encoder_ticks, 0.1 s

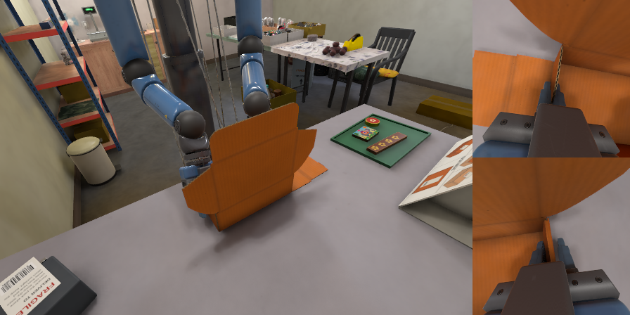R joints -9 -5 89 -18 -53 12, 515 -202 41, 56 -16 -81, 0 -98 20, 27. L joints -30 3 80 -16 -59 36, 497 37 21, 47 1 -88, 1 -100 0, 6. Torso joints 792. Base. Camera 891 -290 495, -71 35 -61, 49 86 -9
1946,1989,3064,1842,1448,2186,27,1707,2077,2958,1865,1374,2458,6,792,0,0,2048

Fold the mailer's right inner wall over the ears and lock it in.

1969,1997,3033,1876,1477,2170,26,1704,2081,2934,1854,1391,2469,4,792,0,0,2048
